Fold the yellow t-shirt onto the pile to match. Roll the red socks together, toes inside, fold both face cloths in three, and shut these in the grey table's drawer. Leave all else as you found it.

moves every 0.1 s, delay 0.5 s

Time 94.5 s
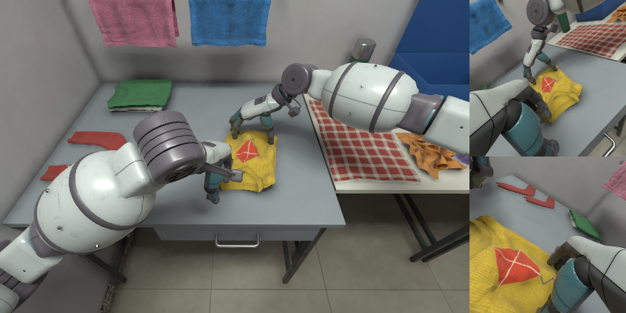C549 R513639394500600500404500528104t521495654i530620655m506620655e617570311 L486620329503600492476493403045t521475653i530409654m506410655e387624277 E500549

R504502495500517499500e509492495 L475500523502498501500
R504501494500518499500e509495494 L478501525
R503502493500518499500e507500494 L481501527
R503502492500518500500e507502494 L481501529500499500500
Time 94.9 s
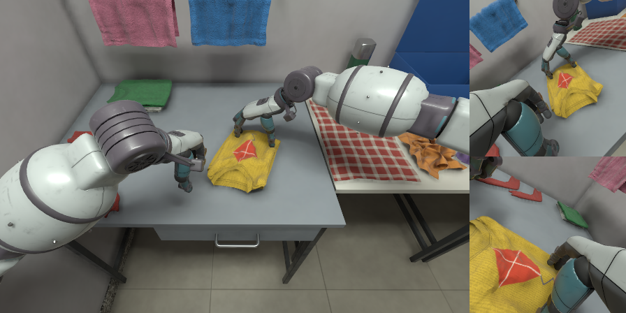C549 R514639392500600500411500546104t521495654i530620655m506620655e621568308 L470617336501600497478498402045t521475653i530409654m506410655e372617271 E500549

R502502492500518500500 L483501530
R501502492500518500500 L485502529
R500501492500517499500 L487502528501499500500
R500502491500517499500 L489503526
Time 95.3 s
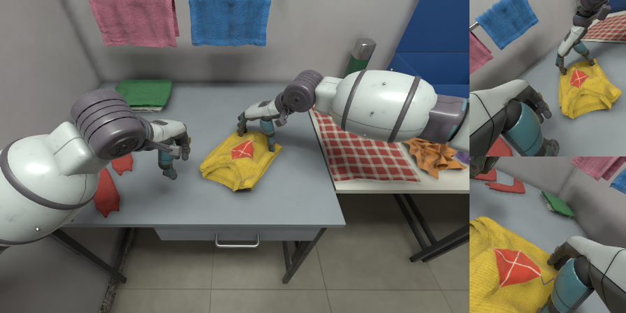C549 R516639390500600500425500566104t521495654i530620655m506620655e625566306 L459617345500600499480499402045t521475653i530409654m506410655e365612267 E500549

R500502491500516500500 L490503524
R499501491500516500500 L491502523
R499501492500515500500e497504501 L493502522500499500500
R498502492500514499500 L494503521
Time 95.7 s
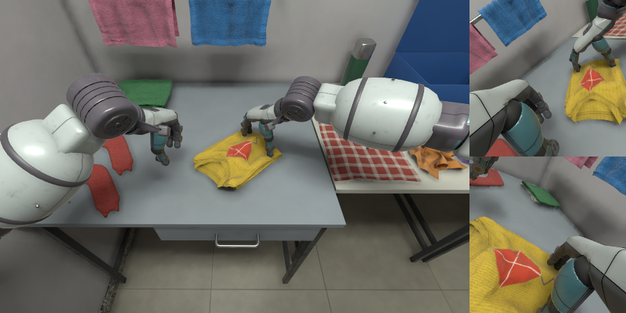C549 R516639387499600500443500582104t521495654i529620655m506620655e627567304 L453617357500600499481499402045t521475653i530409654m506410655e364610268 E500549

R498502492500512499500 L494504519
R497502492499512499500 L495503517
R497501493499511500500 L497501511
R497501494500510500500
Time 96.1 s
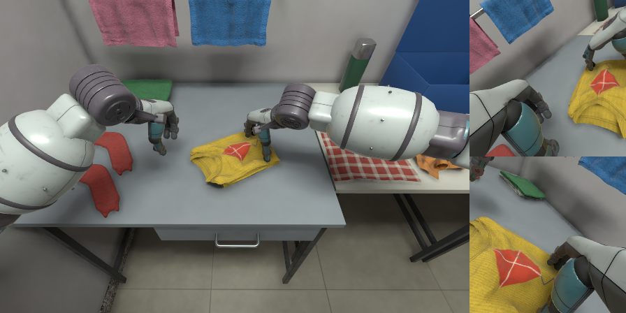C549 R516639384499600500463499593104t521496654i529620655m506620655e627570303 L449618367500600500482500402045t521475653i530409654m506410655e365609271 E500549

R498502494500509500500
R498501494500508499500
R498501495499507499500
R497501496499507500500
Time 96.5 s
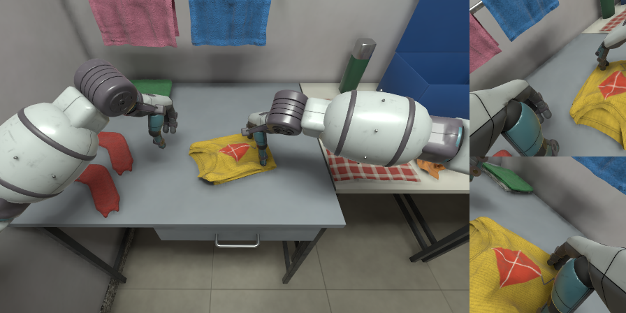C549 R515639381500600500479500598104t520496654i529620655m506620655e626572303 L447619374500600499483499402045t521475653i530409654m506410655e367609274 E500549

R497502496500507500500
R498502496500506500500
R499501497
hold
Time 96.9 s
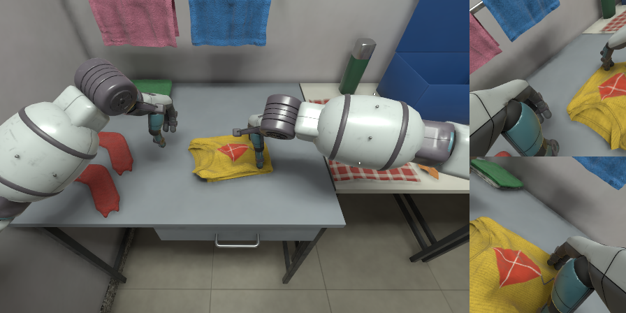C549 R515639379500600501491499600104t520496654i529620655m506620655e624575304 L446619375500600499483499402045t521475653i530409654m506410655e367609274 E500549

hold
R500502500
hold
B497500500
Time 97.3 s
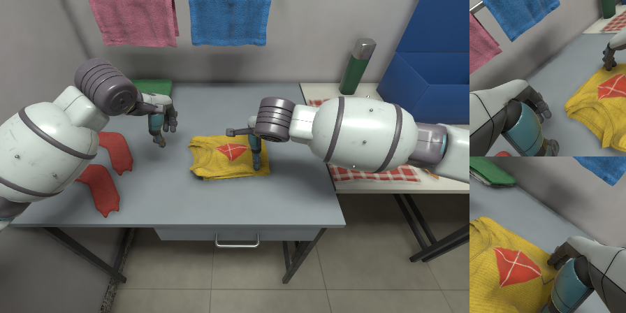C549 R514639377500600501500499600104t520496654i529620655m506620655e622576305 L447619374500600499483500402045t521475653i530409654m506410655e367609274 E500549

B487500500
B472500500
Rt501500499 B457500501
B446500501
B438499501
B435499500
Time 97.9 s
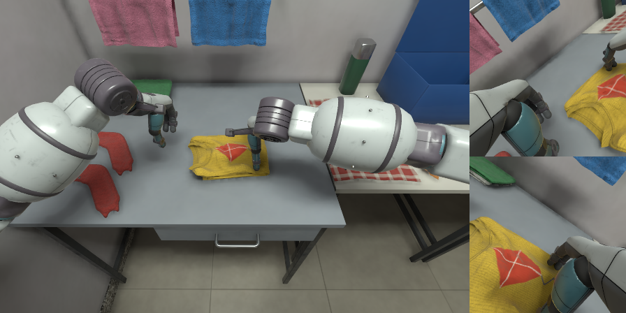C549 R514639377500600500500500600104t520496654i529620655m506620655e621576305 L447619374500600499483499402045t521475653i530409654m506410655e367609274 E500549

B435499500
B441500500
B450500501
B462500501
